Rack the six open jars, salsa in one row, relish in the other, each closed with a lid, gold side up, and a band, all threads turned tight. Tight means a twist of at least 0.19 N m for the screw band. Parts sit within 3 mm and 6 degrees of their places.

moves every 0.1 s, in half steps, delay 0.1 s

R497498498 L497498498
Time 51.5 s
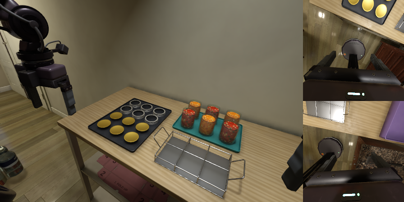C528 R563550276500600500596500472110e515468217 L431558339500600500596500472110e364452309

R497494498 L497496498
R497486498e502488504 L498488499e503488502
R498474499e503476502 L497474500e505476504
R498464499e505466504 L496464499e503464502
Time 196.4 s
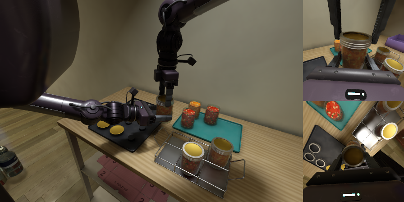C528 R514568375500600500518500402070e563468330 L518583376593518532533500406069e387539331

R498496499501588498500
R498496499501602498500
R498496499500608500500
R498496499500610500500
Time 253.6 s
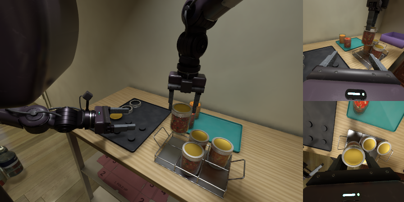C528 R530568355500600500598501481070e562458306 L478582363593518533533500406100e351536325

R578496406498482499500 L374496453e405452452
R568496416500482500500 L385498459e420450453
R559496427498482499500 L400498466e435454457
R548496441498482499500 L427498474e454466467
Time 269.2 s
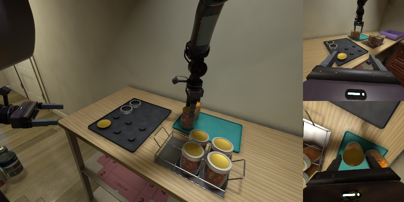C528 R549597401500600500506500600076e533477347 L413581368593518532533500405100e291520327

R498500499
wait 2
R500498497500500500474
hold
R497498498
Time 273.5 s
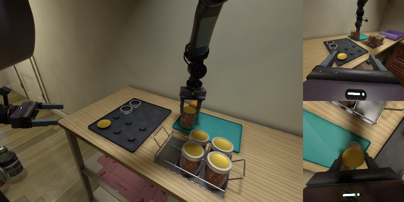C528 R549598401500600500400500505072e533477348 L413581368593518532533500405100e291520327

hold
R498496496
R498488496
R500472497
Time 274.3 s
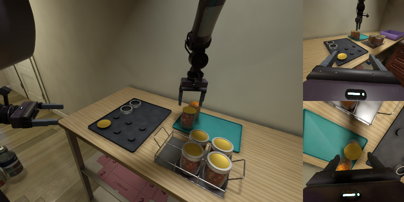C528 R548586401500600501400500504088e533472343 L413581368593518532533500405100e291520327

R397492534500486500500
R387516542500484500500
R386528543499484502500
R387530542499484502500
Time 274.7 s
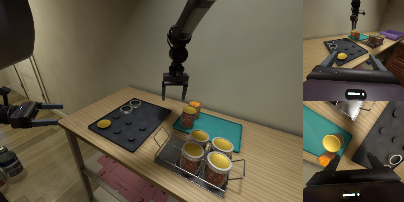C528 R525585410500600500400500493088e533474346 L413581368593518532533500405100e291520327

R387530539500484500500
R386528536500484500500
R385528538500484500500
R385528540500484500500
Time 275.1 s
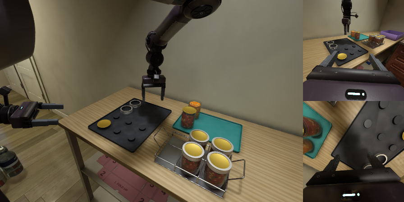C528 R501592419500600500402500481088e529483360 L413581368593518532533500405100e291520327

R387528542502484501500e448542574
R388528540502484501500e440536575
R396528536501482498500
R411530530501484498500
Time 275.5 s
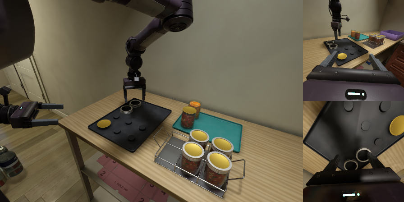C528 R476599429500600500405500468088e518493376 L413581368593518532533500406100e291520327

R440530519500486500500
R472530506500490500500
R494524498502494501500
hold
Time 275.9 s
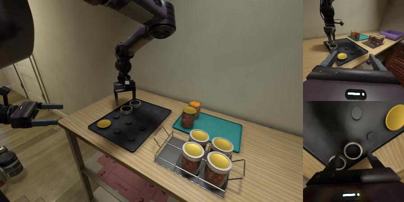C528 R465606433500600500409500459088e507499385 L412581368593518532533500405100e291520327

R501500498
hold
hold
hold
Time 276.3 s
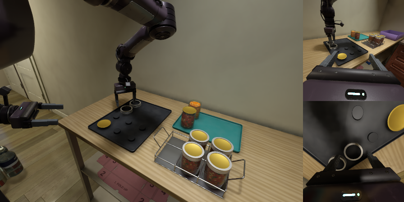C528 R465607433500600500409500459088e507500385 L413581368593518532533500405100e291520327

R500518497
R500538497
R500544497
R500538500
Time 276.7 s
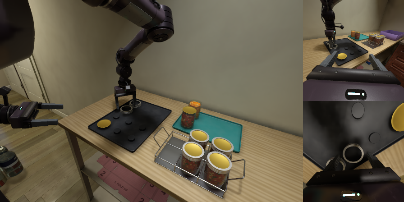C528 R465613433500600500409500459088e505502385 L413581368593518532533500405100e291520327

R500522497
hold
hold
R500498497
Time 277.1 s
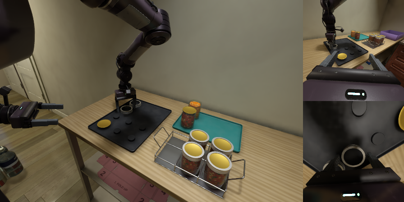C528 R465617434500600500409500459088e503504386 L413581368593518532533500405100e291520327

hold
R498498499500500500476
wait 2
R500498497
hold
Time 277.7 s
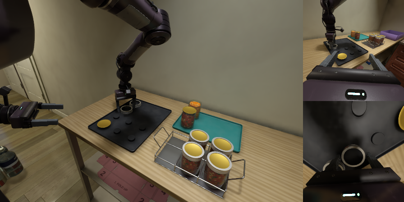C528 R465617434499600500409500459076e503504386 L413581368593518532533500405100e291520327

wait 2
R500498497500500500493
R500488497
R500472497
R505450496
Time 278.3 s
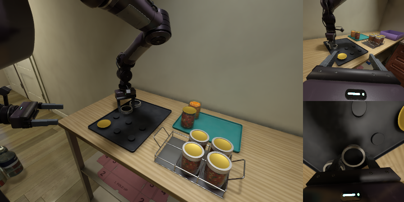C528 R465616433499600500409500459070e504504386 L413581368593518532533500405100e291520327

R516426492500498500500
R536414483500490500500
R568414471500482500500
R593430461500476500500
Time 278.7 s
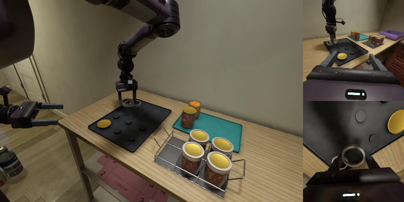C528 R469602432500600501410500456070e512496382 L413581368593518532533500405100e291520327

R611456454498472499500
R621476452498472499500
R624484451500472500500
R621486452500472500500
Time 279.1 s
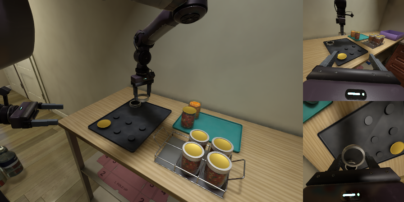C528 R493591422500600500421500439070e525486366 L413581368593518532533500405100e291520327

R621486452500472500500
R622486450500472500500
R622486450500472500500
R618486452500472500500
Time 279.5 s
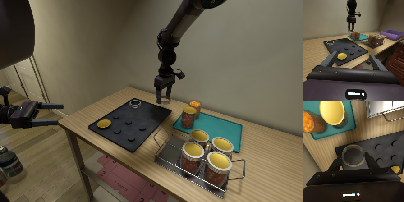C528 R521588412499600500436500423070e532477351 L413581368593518532533500405100e291520327

R607486456500472500500
R587496463500470497500
R560508475500472497500
R532516484500476500500
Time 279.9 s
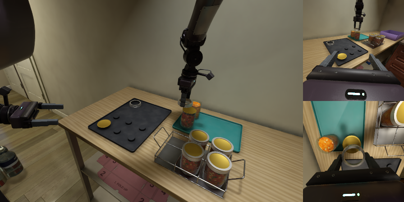C528 R544586402500600500455500411070e533472343 L413581368593518532533500405100e291520327

R509522495500482500500
R500516497501490498500
R498506499
R498500496500500500500
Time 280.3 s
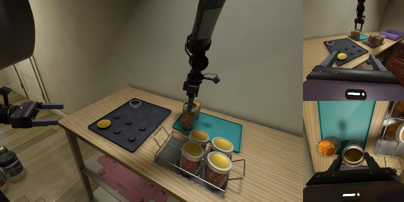C528 R549591401500600500467500405070e533473344 L413581368593518532533500405100e291520327

hold
hold
hold
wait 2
R497504498
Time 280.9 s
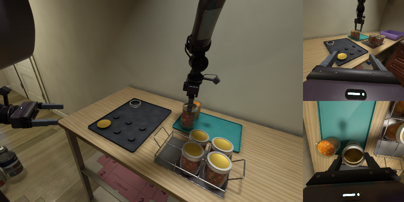C528 R549591401500600500467500405070e533473345 L413581368593518532533500405100e291520327

R496510499
R496512499
R498510499
R500510497
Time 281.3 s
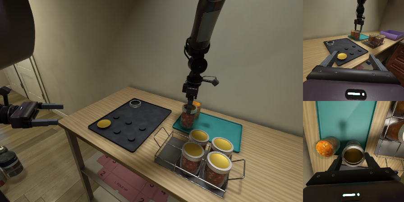C528 R548593401500600500467500405070e533474346 L413581368593518532533500405100e291520327

R500510497
hold
hold
hold
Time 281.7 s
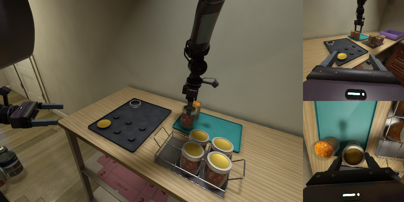C528 R548595401500600500467500406070e533475347 L413581368593518532533500405100e291520327

R498504499500528500500
R498506499500560500500
R498508499500584500500
R498508499500598500500
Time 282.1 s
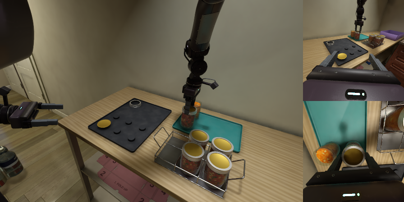C528 R549595401500600500441500420070e533476347 L413581368593518532533500405100e291520327

R498508499500602500500
R498508499500604500500
R498508499500604500500
R500508497500604500500
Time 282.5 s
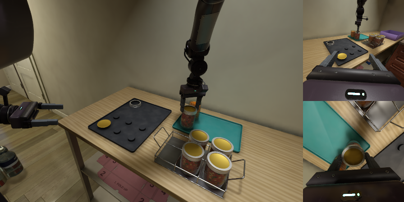C528 R549595401500600500401500485070e533476347 L413581368593518532533500405100e292520327

R500508497500604500500
R500508497500604500500
R498508496500604500500
R498508496500604500500
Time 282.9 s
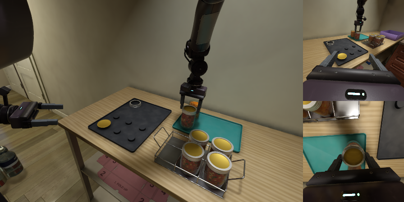C528 R549595401500600500420500560070e533476347 L413581368593518532533500405100e292520327

R498508496500604500500e499510502
R498508496500602500500e500512500
R498508496500586500500
R497508498500566500500
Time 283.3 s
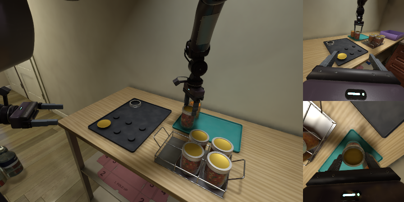C528 R549595401500600500483500599070e533476346 L413581368593518532533500405100e291521327

R497506498500538500500
hold
R497506498500502500500
hold
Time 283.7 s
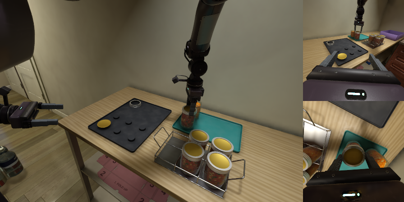C528 R549595401500600500507500600070e533476346 L413581368593518532533500405100e291521327

R497504498
R497494498
R495476496500496500500
R485440496500482500500
R472408494500466500500 L500498497
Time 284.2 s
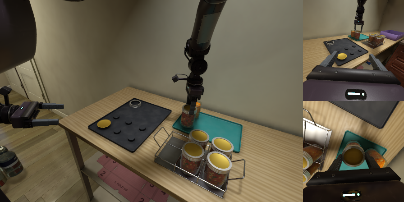C528 R549593401500600500503500600070e533475345 L413581368593518532533500405100e291521327

R455398490500444500500 L514498501
R443400489502424501500 L535500510
R439424491502414501500 L564502522
R439454491500412500500e499490482 L591502533
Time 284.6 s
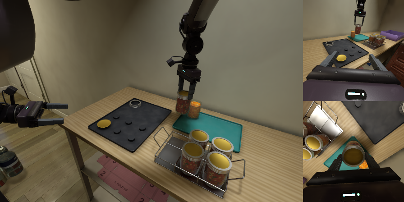C528 R538571399500600501457500590070e534467335 L419581370593517532533500405100e294523329

R438480492500410500500 L613502540
R438494492500410500500 L623502544e596548556
R437498487499410502500 L624502543e604542552
R434496487499410502500 L622500541e610534544
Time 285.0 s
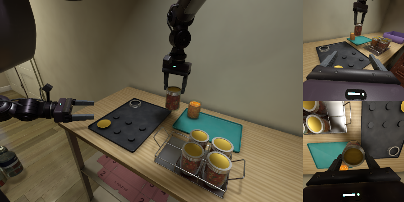C528 R525568398500600500409500542070e533465332 L445582379593517532532500405100e311534339

R434494487500410500500 L622500539e617526538
R434494487502410501500 L621500540e624516533
R436496488500410500500 L610502537e617508525
R435496490500410500500 L596502533e608500518
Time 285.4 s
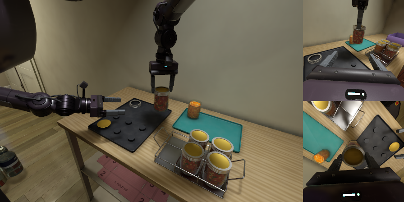C528 R511568396500600500404500473070e533465333 L473582389593517532532500405100e337540347

R435496490500412500500 L568502523
R436496488499412502500 L540500513
R434496487499410502500 L516500505
R435496490502412501500
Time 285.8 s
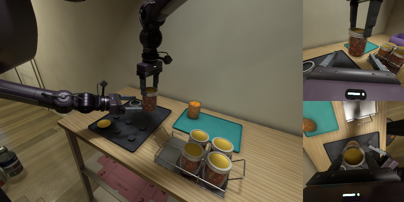C528 R497568394500600499443499418070e533467338 L487583394593517532533500405100e355540349

R439496488500418500500
R446496488500426500500
R461496492502446501500
R476496494500466500500
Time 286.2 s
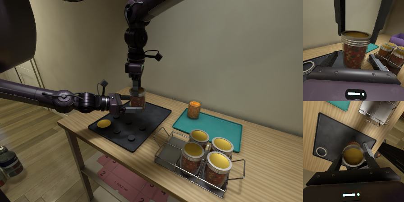C528 R484568393500600500500500400070e533471344 L487583394593518532533500405100e356540349

R488496496500484500500
hold
hold
hold
hold
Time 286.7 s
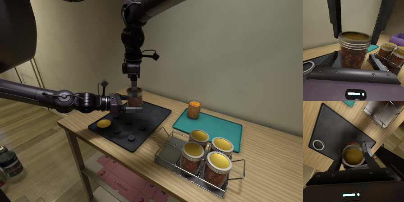C528 R482568392499600500510500401070e533473346 L487583394593518532533500405100e356540349

hold
R498496496
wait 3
R497496498 L498498496500500500460
L498498496500500500460
L497498498500500500460
hold
L498498499500500500468
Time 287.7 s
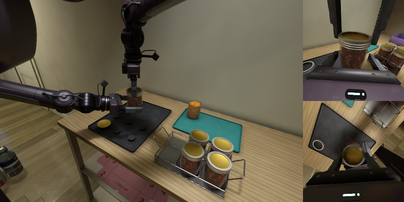C528 R482568392499600500510500401070e533473346 L487583393593518532533500405089e356540349

L500498497
hold
hold
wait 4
R498496499500532500500
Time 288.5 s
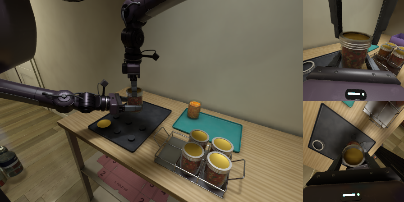C528 R482568392500600500510500401070e533473346 L487583394593518532533500406069e356540349

R498496499500566500500
R497496500503588500500
R497496500503602500500
R498496499500608500500
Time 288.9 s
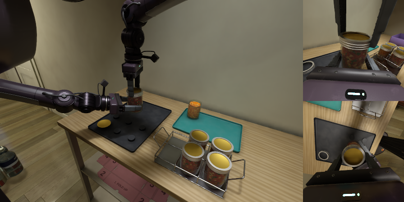C528 R482568392500600500468500405070e533473346 L487583394593518532533500405069e356539349

R498498499500610500500
R498498499501608498500
R498496499501608498500
R500496497501610498500
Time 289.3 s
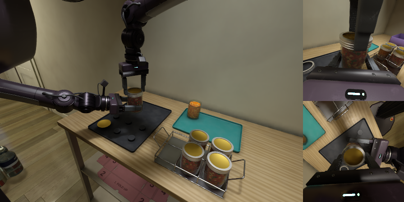C528 R482568393500600500408500460070e533473346 L487583394593518532533499405069e356540349

R500496497500610500500
R500496497500608500500
R500496497501608498500
R500496497501610498500e503508500 L498498496503500500500
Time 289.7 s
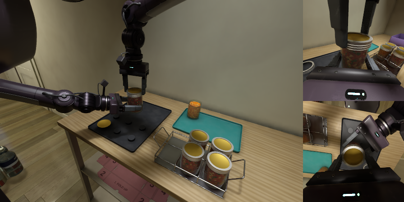C528 R483569392500600500409500541070e533472346 L487583394593518532533499405069e356539349

R500498497500610500500
R500498497500608500500
R498496496500608500500
R498496496500608500500
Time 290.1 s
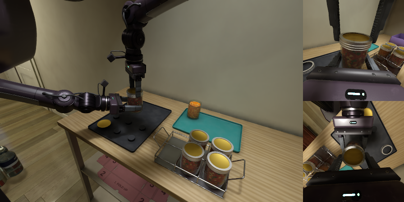C528 R483569392500600500470500595070e533473346 L487583394593518532533499406069e356539349

R498496496500610500500
R497496498500610500500
R497496498500608500500
R497498498500608500500
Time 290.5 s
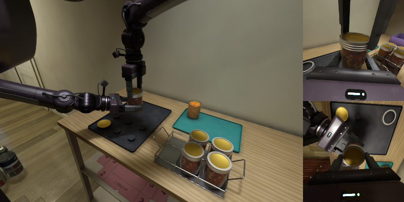C528 R483569392500600500550500586070e533473346 L487583394593518532533500405069e356539349

R497498498500606500500
R497496498500594500500
R497496498500580500500
R497496498500566500500
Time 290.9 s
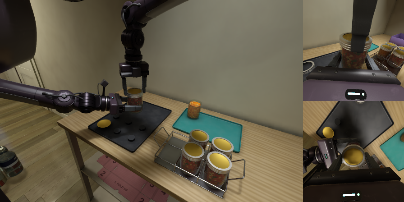C528 R483569392500600500597500526070e533473346 L487583394593518532533500405069e356539349

R497496498500556500500
R497496498500552500500
R498496499502546501500
R498496499502528501500
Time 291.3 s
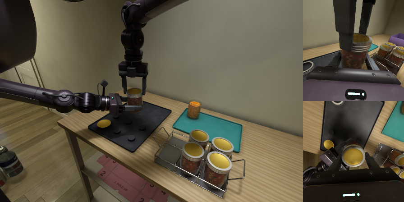C528 R483569392500600499598499481070e533473346 L487583393593518531532499405069e356539349

R497496498500514500500
hold
hold
L499496502500494500531
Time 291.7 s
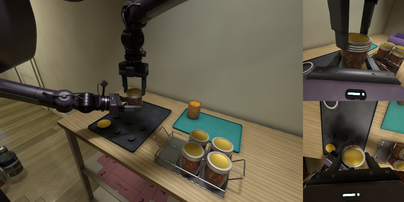C528 R483569392500600500596500471071e533473346 L487583393594517530530500405069e355539350

hold
hold
hold
R500496497 L498500496
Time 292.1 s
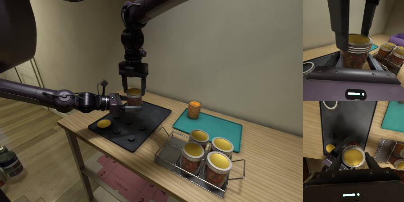C528 R482569392500600500595500469071e533473346 L487582394593517531532500405091e356539349

hold
hold
hold
hold
L479498491
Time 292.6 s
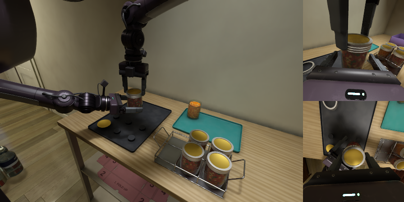C528 R483569392500600500595500469071e533473346 L487583394593517532533500406100e356540349

R499496494 L456498481
R503496490500496500500 L428496472
R508494483500494500500e503494482 L404494464e406498493
R518494471500490500500 L386496458
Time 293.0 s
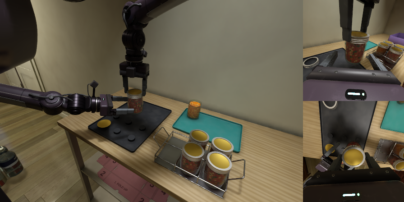C528 R484569391500600499596500471071e533472345 L475582390593518533533500406100e346541348

R530496458501486498500 L377496453
R546496440500482500500 L374496451
R558496428500480500500 L374496451e391464464
R569496417498480499500 L374496451e397454463
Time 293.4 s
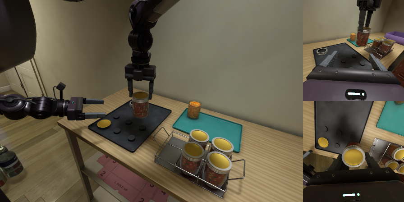C528 R492569381499600500598500482071e533465334 L448582380593518533533500406100e320537342

R577496408498480499500e469430403 L376496455
R575496409500480500500e458434407 L386496458
R569496414500480500500e456444426 L400496463
R559498427500480497500 L426498471
